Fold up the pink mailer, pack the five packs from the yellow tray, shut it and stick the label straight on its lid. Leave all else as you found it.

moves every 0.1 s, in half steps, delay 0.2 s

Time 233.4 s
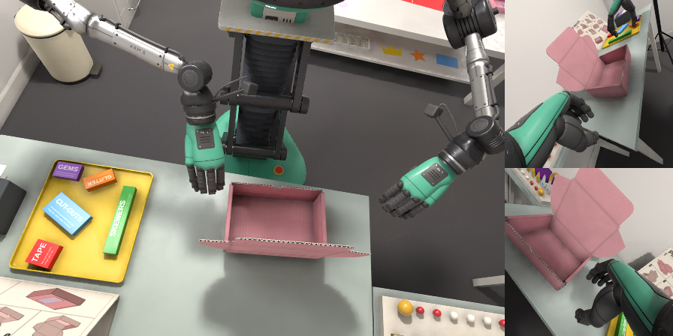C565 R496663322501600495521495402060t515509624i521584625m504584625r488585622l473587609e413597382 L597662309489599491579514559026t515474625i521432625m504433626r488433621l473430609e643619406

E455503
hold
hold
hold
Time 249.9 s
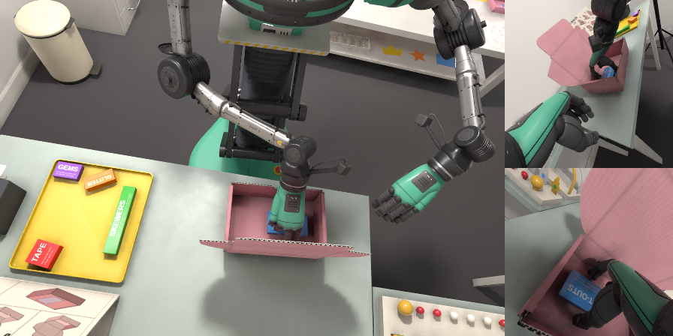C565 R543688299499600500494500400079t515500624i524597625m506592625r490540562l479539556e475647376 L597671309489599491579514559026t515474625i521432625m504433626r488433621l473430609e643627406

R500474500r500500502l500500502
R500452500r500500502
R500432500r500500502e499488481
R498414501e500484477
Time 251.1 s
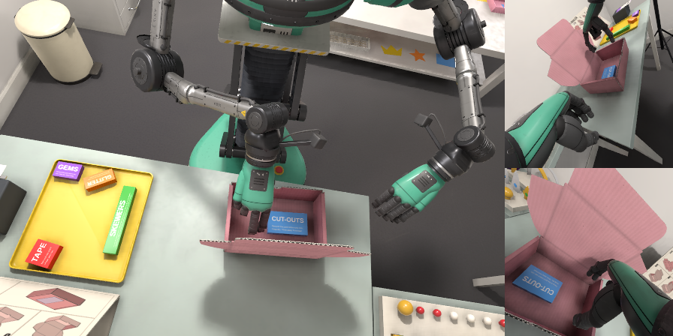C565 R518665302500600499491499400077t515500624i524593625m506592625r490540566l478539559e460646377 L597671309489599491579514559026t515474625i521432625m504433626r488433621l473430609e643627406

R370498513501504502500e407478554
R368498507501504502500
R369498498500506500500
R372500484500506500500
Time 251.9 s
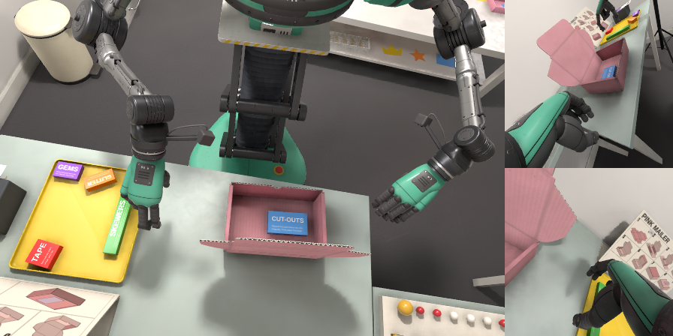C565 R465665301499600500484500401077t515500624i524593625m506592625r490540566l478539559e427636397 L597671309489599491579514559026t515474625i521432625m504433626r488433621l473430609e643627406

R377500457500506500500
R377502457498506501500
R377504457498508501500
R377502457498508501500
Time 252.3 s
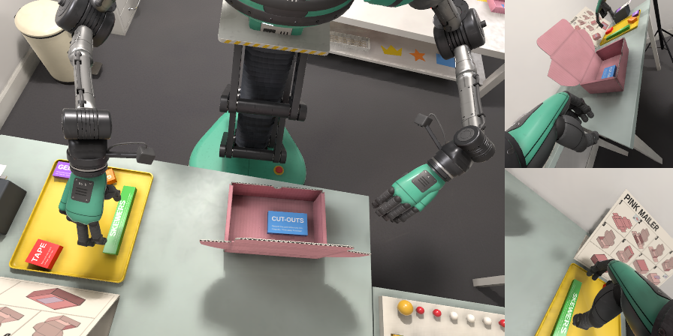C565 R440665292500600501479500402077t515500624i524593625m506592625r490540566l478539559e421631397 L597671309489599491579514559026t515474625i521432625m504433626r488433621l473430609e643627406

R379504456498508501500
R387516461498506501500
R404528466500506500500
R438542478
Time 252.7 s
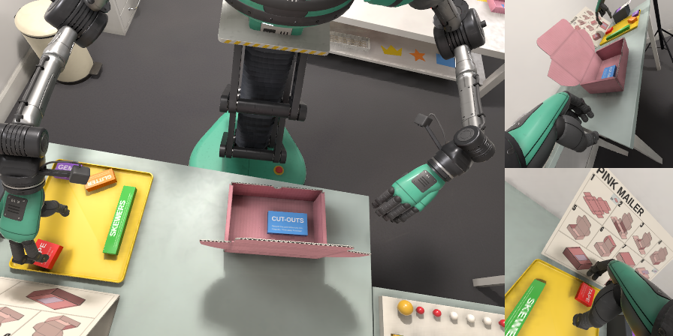C565 R414666283500600500474500403077t515500624i524593625m506592625r490540566l478539559e419627392 L597671309489599491579514559026t515474625i521432625m504433626r488433621l473430609e643627406

R472546489
R493534498499500503500
hold
hold
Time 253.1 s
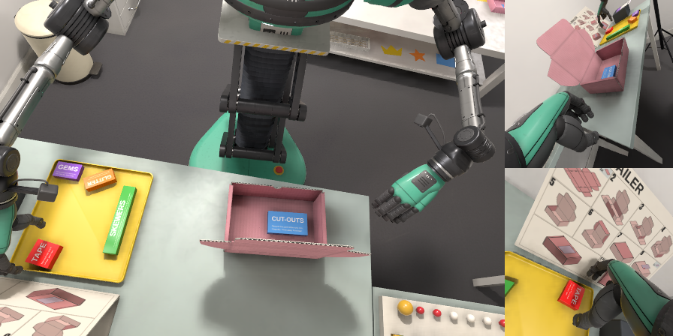C565 R403674279500600500472500404077t515500624i524593625m506592625r490540566l478539559e421626387 L597671309489599491579514559026t515474625i521432625m504433626r488433621l473430609e643627406

hold
R506518500t500501500
R510534498500498500500
R510546498
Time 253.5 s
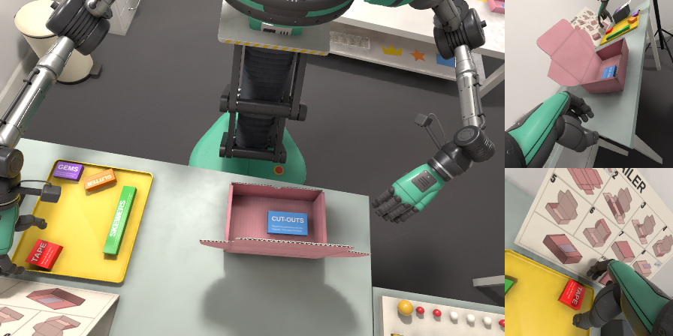C565 R403675279500600500472499404077t515500624i524593625m506592625r490540566l478539559e421627387 L597671309489599491579514559026t515474625i521432625m504433626r488433621l473430609e643627406

R506542498
R504540500
R501532502
R500520500
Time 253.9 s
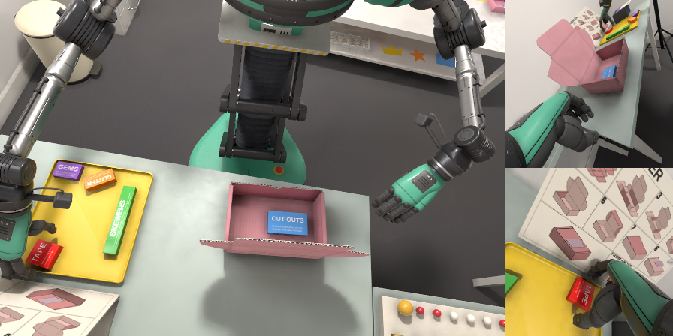C565 R405684279500600500473500404076t515501624i524593625m506592625r490540566l478539559e423629386 L597671309489599491579514559026t515474625i521432625m504433626r488433621l473430609e643627406

hold
hold
hold
Rt500503500i500496500m500497501
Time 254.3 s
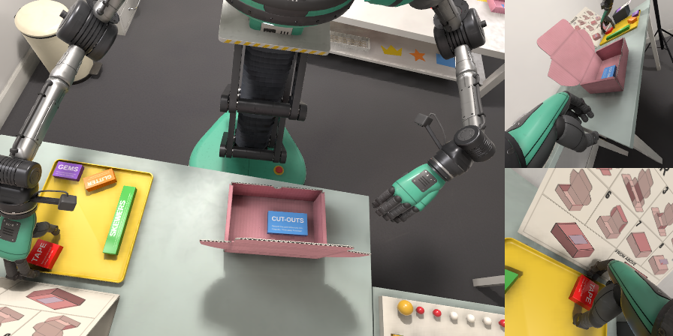C565 R405687279499600499473499404076t515501624i524593625m506592624r490540566l478539559e424630386 L597671310489599491579514559026t515474625i521432625m504433626r488433621l473430609e643627406

Rt500505500i500494500m500494501
Rt500505500i500494500
Rt500505500i500494500m500499500
Rt500505500i500494500
Rt500505500i500494500
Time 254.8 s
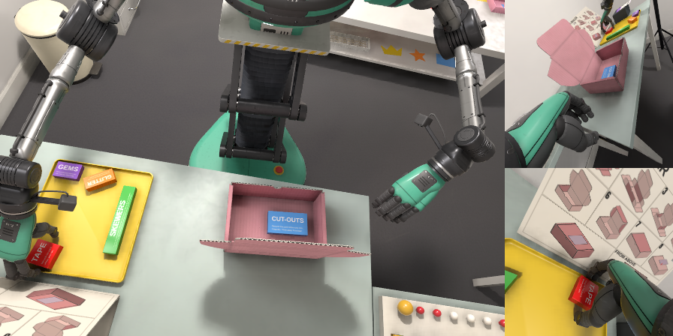C565 R405686279499600498473498404068t515506624i524587625m506590625r490540566l478539559e424630386 L597671309489599491579514559026t515474625i521432625m504433626r488433621l473430609e643627406

Rt500505500i500494500m500500501
Rt500505500i500499500
hold
Rt500504500
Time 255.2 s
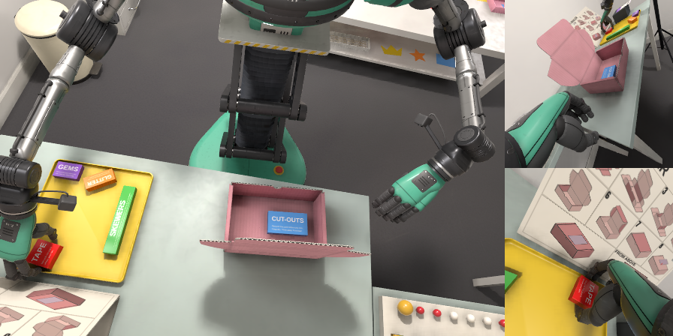C565 R405687279499600498473498404061t515512624i524585625m506591625r490540566l478539559e424630386 L597671310489599491579514559026t515474625i521432625m504433626r488433621l473430609e643627406

Rt500503500
Rt499503500
Rt499503500
hold
Rt500503500
hold
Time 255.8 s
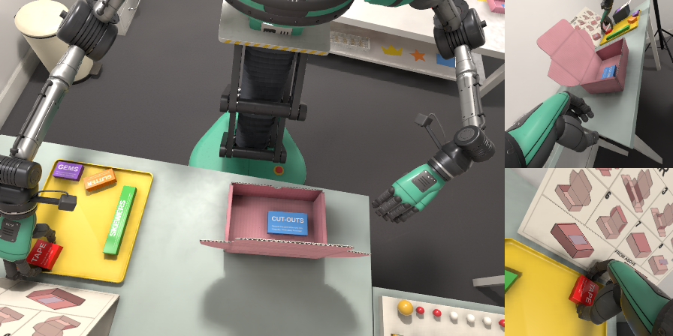C565 R405686279499600498473498404056t515517624i524585625m506591625r490540566l478539559e424630386 L597671310489599491579514559026t515474625i521432625m504433626r488433621l473430609e643627406

Rt500502500
Rt500502500
Rt500502500
Rt500502500
Rt500501499i500497500m500498500
Rt501506499i500494500m500495500r500500498l501500499
Rt501511498i499491500m500492500r500500497l501500497
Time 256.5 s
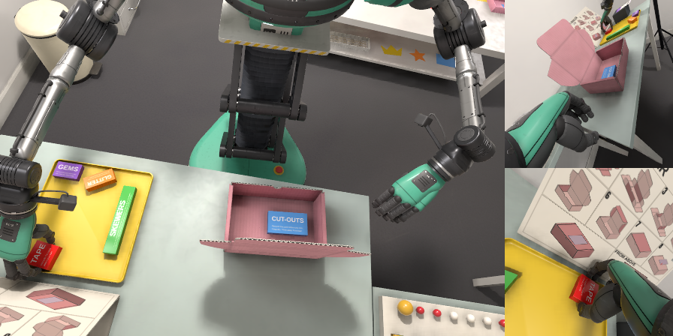C565 R405686279499600498473498404053t515520624i524585625m506591625r490540566l478539559e424630386 L597671310489599491579514559026t515474625i521432625m504433626r488433621l473430609e643627406

R500504504t501512498
R501484504i499491500m500492500r500500497l501500497
R501458504t501511498i499490500r500500497
R507432502t502512498l500500498e478478508
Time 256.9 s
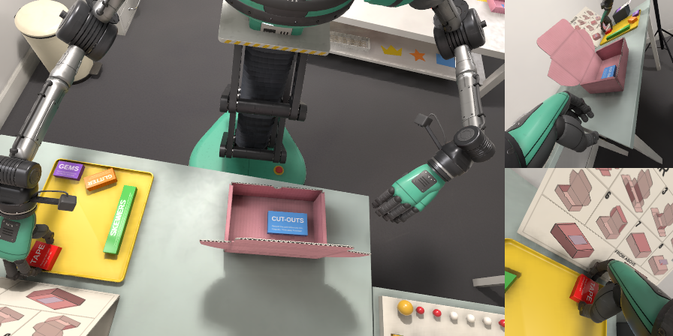C565 R405686279499600499473499404049t515523624i524584625m506588625r490540563l479539556e424630386 L597671309489599491579514559026t515474625i521432625m504433626r488433621l473430609e643627406

R515424505r500500497l500500498e476478511
R527438509i499490499l500500498
R533458513
R523480510r500501498l500501498
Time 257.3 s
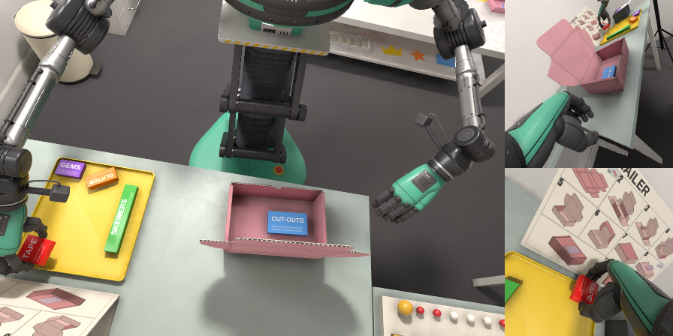C565 R407674280499600499473499404047t514522624i524584625m506585625r490540560l479539554e421627388 L597671309489599491579514559026t515474625i521432625m504433626r488433621l473430609e643627406

hold
hold
Rt502513497r499501499l500501499
R504500500500498500500
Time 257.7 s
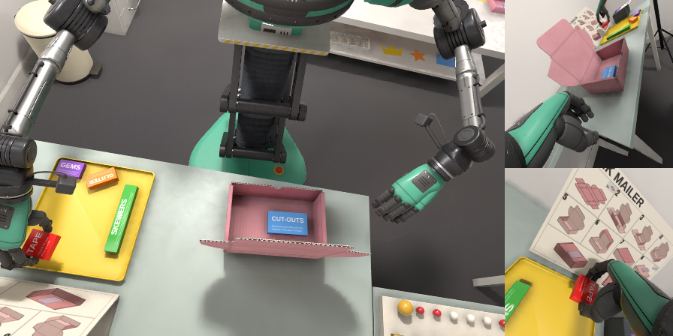C565 R411670281500600500473499404047t514522624i524583625m506585625r491541557l479540552e419626390 L597671309489599491579514559026t515474625i521432625m504433626r488433621l473430609e643627406

R524498508
R551496517500496500500r500501499l500501500
R580492530500496500500
R602490538500494500500
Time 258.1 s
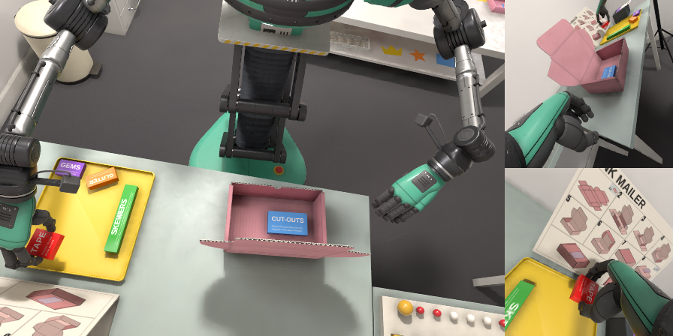C565 R414670282500600500474500403047t514522624i524583625m506585625r490541557l478541551e419626390 L597671309489599491579514559026t515474625i521432625m504433626r488433621l473430609e643627406

R612490543500494500500
R616492542502492499500
R616492542502492499500
R616492542502494499500
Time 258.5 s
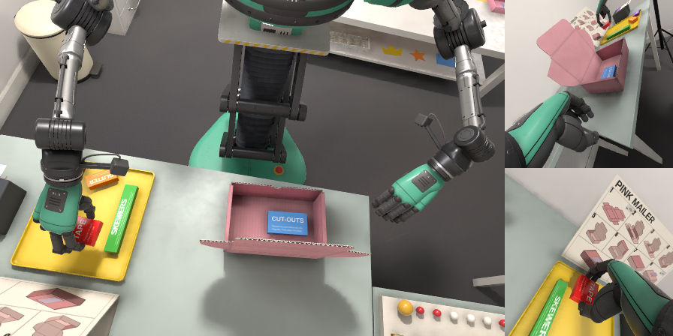C565 R434668290499600499478499402047t515522624i524583625m506585625r490542556l478542551e420629396 L597671309489599491579514559026t515474625i521432625m504433626r488433621l473430609e643627406

R614490542502494499500
R616490542502492499500
R615492540500492500500
R617492537500494500500
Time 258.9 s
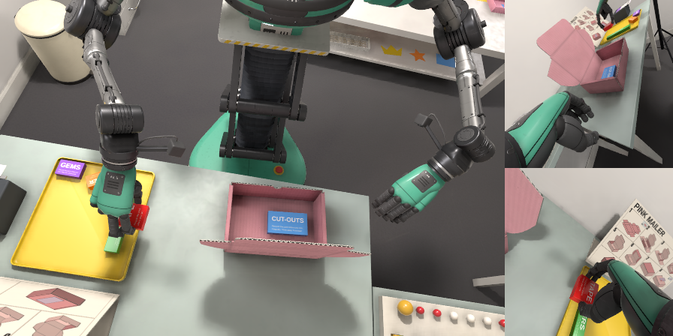C565 R458666298499600500483500402047t515522624i524584625m506585625r490542556l478542551e423634398 L597671309489599491579514559026t515474625i521432625m504433626r488433621l473430609e643627406

R619494528502494499500
R622498516502492499500
R621502503500492500500e565526452
R623504496500494500500e571522450
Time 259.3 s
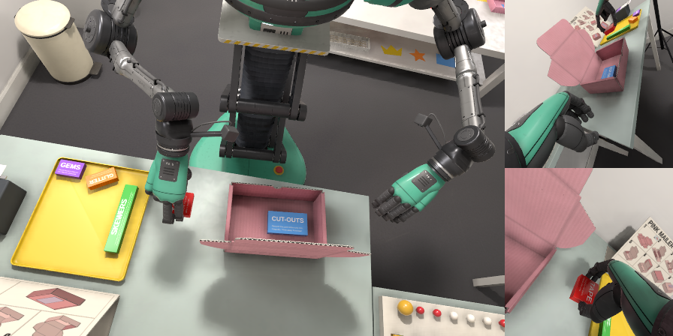C565 R482665305499600500487500401047t515522624i524584625m506585625r490542556l478542551e432640394 L597671310489599491579514559026t515474625i521432625m504433626r488433621l473430609e643627406

R621504493502494499500
R619508492501492497500t503512498r500501499
R595524492499494498500
R566542494
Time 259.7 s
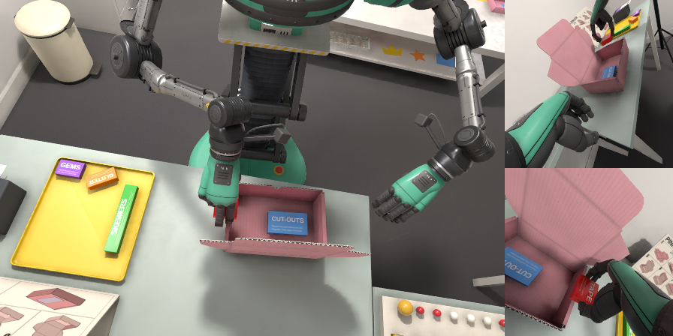C565 R507665304499600500492500400047t515522624i524584625m506585625r490542556l478542551e447645384 L597671309489599491579514559026t515474625i521432625m504433626r488433621l473430609e643627406

R533562498500498500500
R511576500
R500574500
R498562501
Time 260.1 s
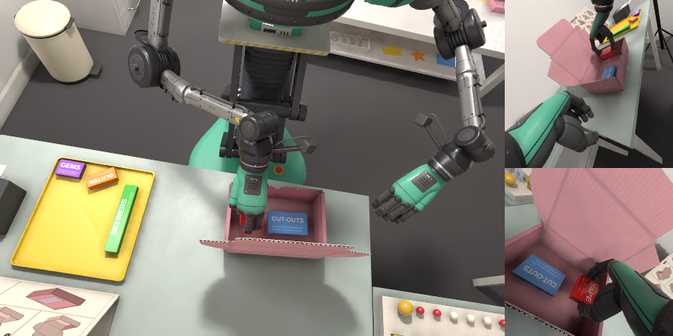C565 R519675303499600500494500400047t516522624i524583625m506585625r490543556l478542551e457647381 L597671309489599491579514559026t515474625i521432625m504433626r488433621l473430609e643627406

R498544501e493502509
R498530501
R497516499
R496512501
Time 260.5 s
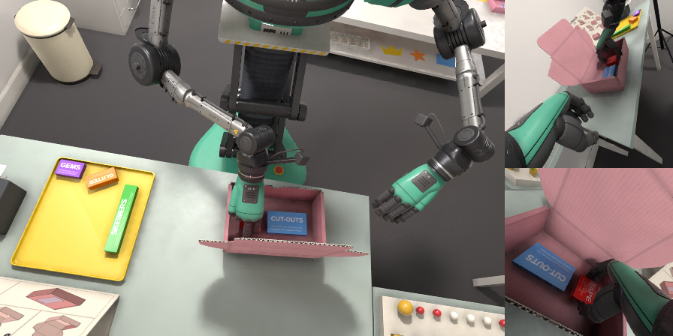C565 R519686303500600500495500400047t516521624i524583625m506584625r490543556l478542551e457649384 L597671309489599491579514559026t515474625i521432625m504433626r488433621l473430609e643627406

hold
Rt501514497m500499500
Rt500510498i500494500
Rt500503500i500498500
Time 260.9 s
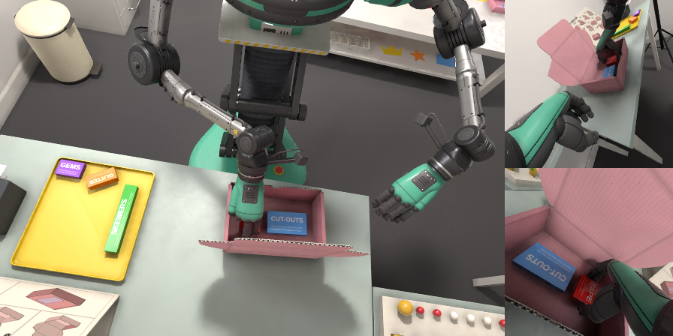C565 R519687303500600499495499400047t516521624i523583625m506584625r490543556l478542551e456648384 L597671310489599491579514559026t515474625i521432625m504433626r488433621l473430609e643627406

Rt500499500i500501500m500501500
Rt500499500i500501500
Rt500498500i500502500m500502500
Rt500498500i500502500m500503500
Rt500492500i500505500m500506500r500499501l500499501
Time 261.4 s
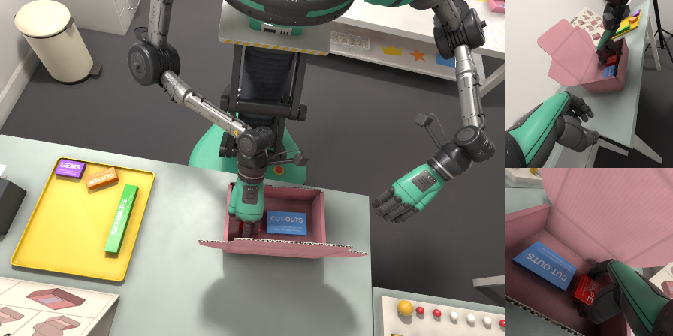C565 R519688303500600500495500400050t515519624i524584625m506585625r490543556l478542551e456649384 L597671309489599491579514559026t515474625i521432625m504433626r488433621l473430609e643627406

Rt500482500i500510500m500511500r500499502l500499502
Rt500482500r500499505l501498507
Rt500489500i500504500m500505500r500499504l501498506
Ri500499500r500499507l501497507
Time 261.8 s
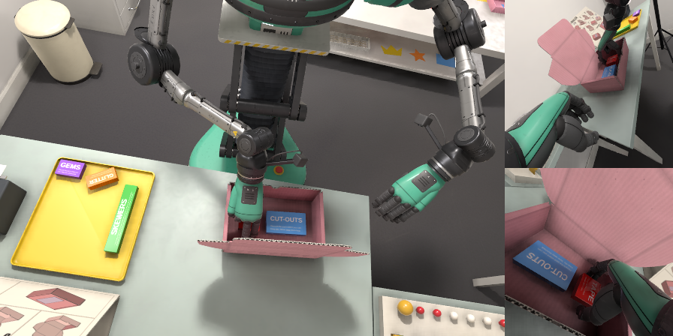C565 R519688303500600500495500400065t515511625i524590625m506592625r490542557l478541552e456649385 L597671309489599491579514559026t515474625i521432625m504433626r488433621l473430609e643627406

Rl500499506
R500496500m500499500r500499504l500500506
R500488500l500501504
R500476500m500498500l501501503
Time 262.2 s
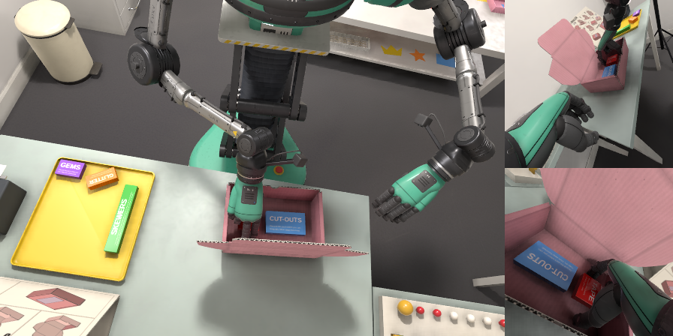C565 R519688303500600500494500400080t515500624i524594625m506597625r490541564l479538560e456649385 L597671309489599491579514559026t515474625i521432625m504433626r488433621l473430609e643627406

R502454499m500497500l500501501
R502434499l500501500
R498414501l500501498
R490408502l500500497
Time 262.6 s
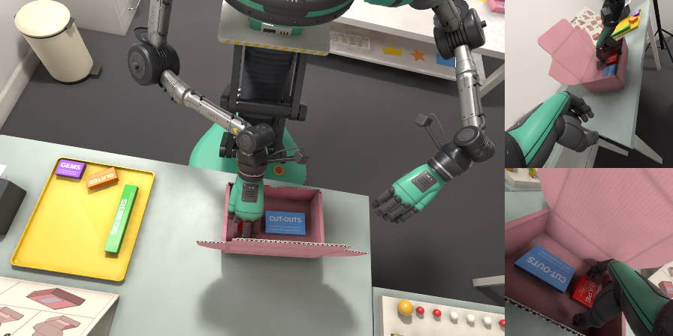C565 R519683303500600500494500400079t515500625i524593625m506595625r490540566l479539564e456648384 L597671309489599491579514559026t515474625i521432625m504433626r488433621l473430609e643627406

R461430504500496500500l500500498
R427458504500490500500l500500498e436484511
R394482508500486500500e408478533
R378492510500486500500
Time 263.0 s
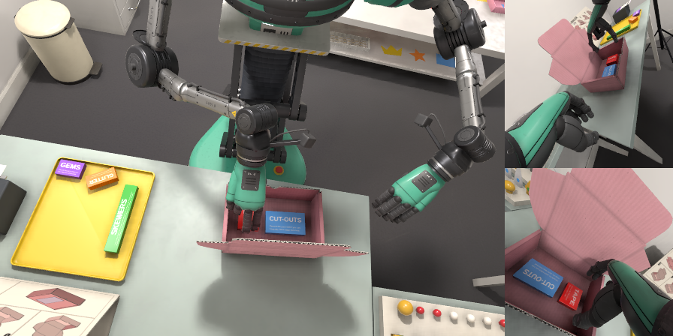C565 R516667303500600500495500400078t515500625i524593625m506594625r490540566l478540562e455646381 L597671309489599491579514559026t515474625i521432625m504433626r488433621l473430609e643627406

R373498514500486500500l501499499
R373498514500484500500
R375498519501484502500
R374500524501484502500
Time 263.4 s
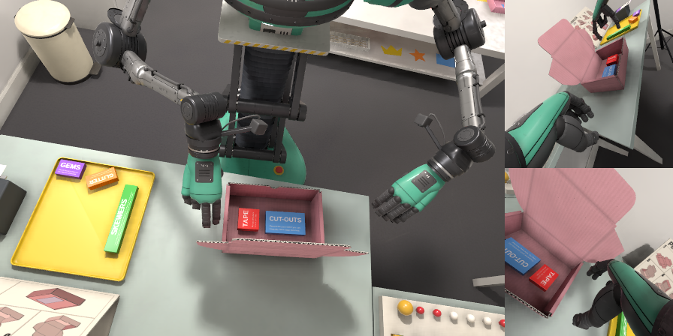C565 R493664306500600499505499400078t515500625i524593625m506594625r490540566l479540560e435641390 L597671309489599491579514559026t515474625i521432625m504433626r488433621l473430609e643627406

R375504530502482499500
R376504534502482499500
R377504536500482500500
R380502534500482500500e451400568
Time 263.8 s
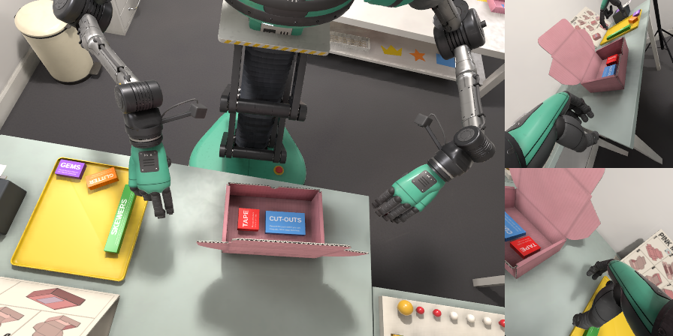C565 R467665310500600500517500402078t515500625i524593625m506594625r490540566l479539560e416627405 L597671309489599491579514559026t515474625i521432625m504433626r488433621l473430609e643627406

R382502534500482500500e480446567
R383506536502482499500e503490565
R387520534503484501500e511508551
R400532529501486502500e511510534
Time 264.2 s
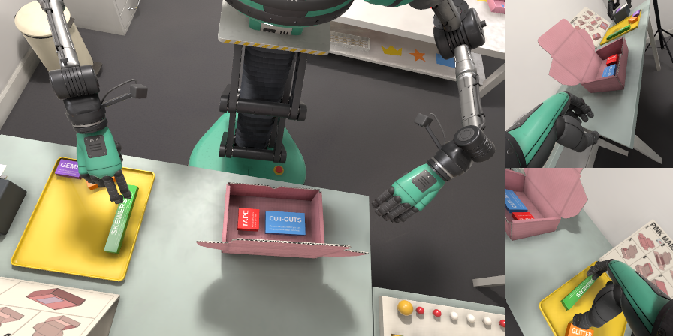C565 R442665318500600499530499405078t515500625i524593625m506594625r490540566l479539560e406609420 L597671309489599491579514559026t515474625i521432625m504433626r488433621l473430609e643627406

R435544520
R469544509502496499500
R493530503
hold
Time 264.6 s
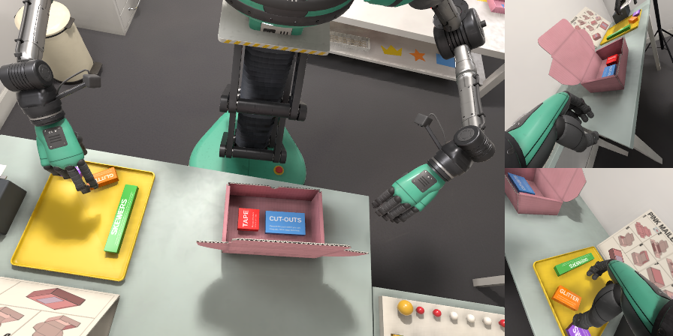C565 R423671324500600499539499408078t515500625i524593625m506594625r490540566l479539560e408611428 L597671310489599491579514559026t515474625i521432625m504433626r488433621l473430609e643627406

hold
hold
R500500500
R500502500t500502500i500496500m500497500
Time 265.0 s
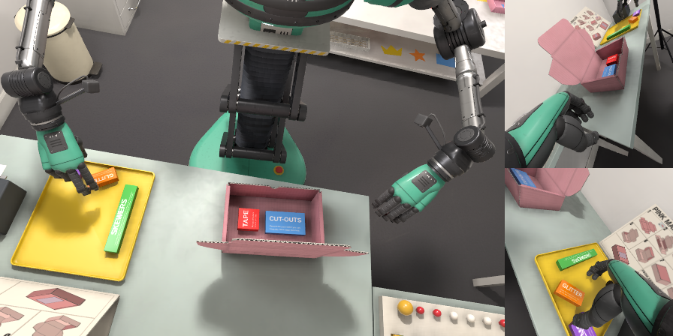C565 R422675324500600500540500408078t515500625i524593625m506594625r490540566l479539560e408612428 L597671309489599491579514559026t515474625i521432625m504433626r488433621l473430609e643627406

R501516502501498502500t500508500i500491500m500491500
R504534505500496500500t500511500i500488500m500488500
R504544505t500510500i500494500m500495500
R501544504500498500500t500503500i500496500m500495500
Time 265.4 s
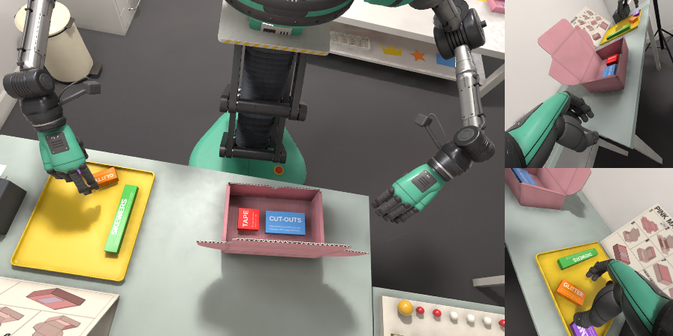C565 R422677324499600500540500409067t515505625i524587625m506588625r490540566l479539560e408612427 L597671309489599491579514559026t515474625i521432625m504433626r488433621l473430609e643627406

R498538501t500498500i500499500m500500501
R500532500t500502500i500497500m500497500l500500499
R500520500t500501500i500499500m500499500l500501500
Rt500503500i500499500m500498500l500501500
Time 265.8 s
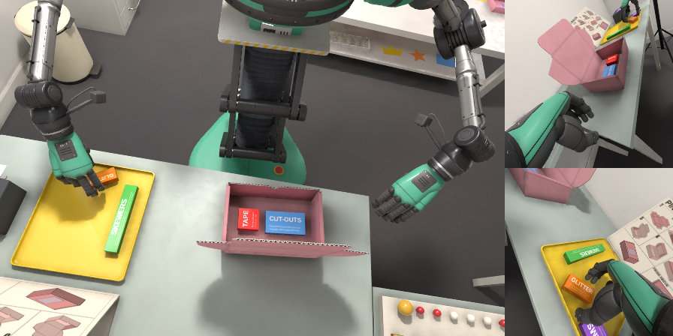C565 R422686325500600500542500409057t515510625i524581625m506582626r490540566l479539560e409614426 L597671309489599491579514559026t515474625i521432625m504433626r488433621l473430609e643627406

Rt500508499i500496500m500495499r500501498l500500499
Rt500501500i500501500m501500500r500500501l500499500
Rt500501500i500498500m500498500r500500501
Rt500504500i500495500m500496500
